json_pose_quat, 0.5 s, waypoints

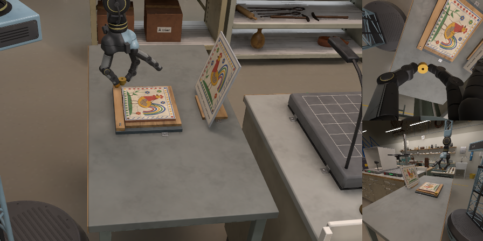R 412 -172 240, 6 -1 -100, 99 -16 6, 22, tips 0 -23 176, 30 126 156, 0 22 179, -30 126 155. Base. Camera -353 -1253 1013, 57 58 -58, 75 -66 7
{"arm": {"position": [0.412, -0.172, 0.240], "rotation": [0.024, 0.761, 0.648, 0.021], "gripper": 0.022, "thumb": [0.000, -0.023, 0.176], "index": [0.030, 0.126, 0.156], "middle": [0.000, 0.022, 0.179], "ring": [-0.030, 0.126, 0.155]}, "base": [0.000, 0.000, 0.000]}

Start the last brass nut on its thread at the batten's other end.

{"arm": {"position": [0.412, -0.172, 0.117], "gripper": 0.007, "thumb": [0.000, -0.015, 0.174], "index": [0.030, 0.127, 0.154], "middle": [0.000, 0.009, 0.174]}}
